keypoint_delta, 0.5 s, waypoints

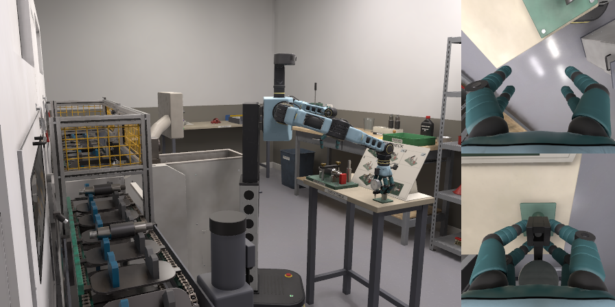R 777 554 1978, 3 100 2, 40 0 -92, 23, tips 19 -19 130, 19 20 130, -19 13 131, -19 -12 130. L 645 421 2578, 0 100 0, -99 0 11, 81, tips 18 49 131, 19 -48 131, -19 -48 131, -19 48 131. Base. Camera 568, 0 18 98, 100 1 0

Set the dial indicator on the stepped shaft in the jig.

R496410510507499486495499513t500527486i500459474m500461471r500539471 L499500500495499500504499499t500500500i500500500m500500500r500500500 B500500500
